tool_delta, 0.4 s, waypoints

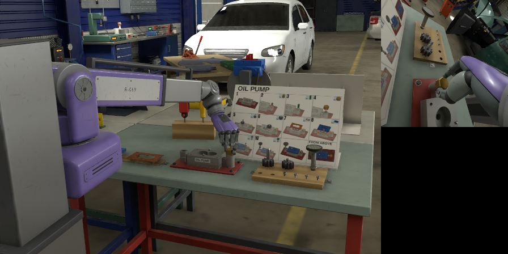R 130 490 1455, 1 100 0, 54 0 -84, 8, tips 14 27 122, 15 69 123, 7 32 70, -8 29 64, -17 31 56. Base. Camera 563, -1 27 96, 100 3 0

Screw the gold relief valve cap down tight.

R498501500501499436504t500496500i500503500m500500500r499500499l500500501 B499500500
